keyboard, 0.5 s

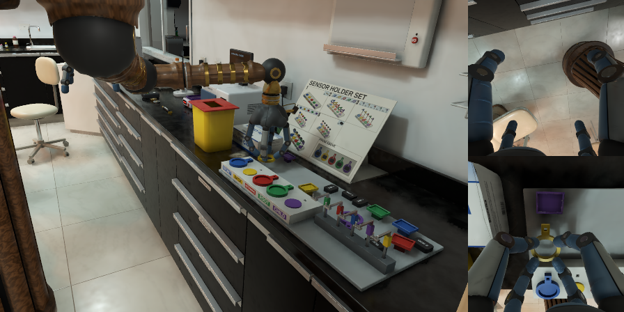R 131 448 1099, 1 100 0, -26 0 -97, 43, tips 0 -31 178, 33 -1 179, 0 32 178, -33 -1 178. L -486 242 1185, 0 100 0, 90 0 -45, 195, tips 0 110 179, 110 0 179, 0 -110 179, -110 0 179. Base. Camera 506, 1 39 92, 100 -4 0

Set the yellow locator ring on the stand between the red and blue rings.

R> a38 r33 s75 x15 index -1 0 -1
